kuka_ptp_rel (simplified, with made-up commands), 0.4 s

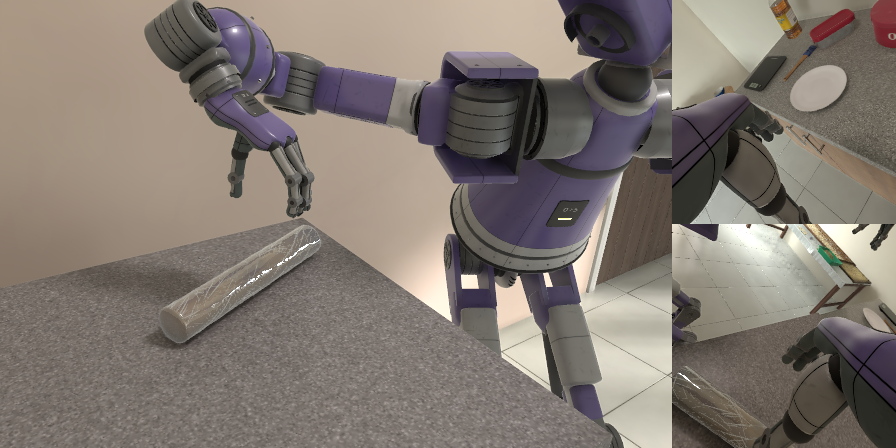R joints 120 124 -66 98 133 -103 -73, 204 -506 135, 0 0 -100, 50 86 0, 85, tips 15 -3 125, 21 97 126, 3 97 125, -13 97 122. L joints 143 15 -74 81 71 -98 62, 585 -7 239, 0 0 -100, -100 0 0, 96, tips 15 12 123, 21 -106 124, 4 -106 125, -13 -107 122. Torso joints 319. Camera 891 -483 406, -91 9 -41, 9 100 2

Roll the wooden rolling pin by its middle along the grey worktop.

END
